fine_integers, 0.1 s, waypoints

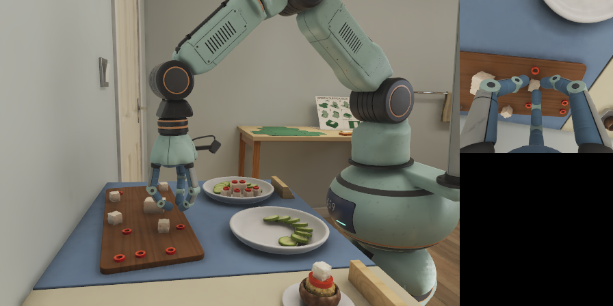R 520 146 68, -4 0 -100, 25 97 -1, 19, tips 0 -22 144, 13 8 142, -13 8 143. Base. Camera 525 780 309, -17 -96 -20, -98 17 3
51955,14571,6803,-3881,-30765,49,1938,0,-2222,14406,1337,800,14247,-1327,757,14257,0,0,0

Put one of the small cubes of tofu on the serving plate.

54192,14878,6350,-2752,-31219,-52,3962,0,-2784,14650,2434,1403,14642,-2409,1370,14619,72,54,1
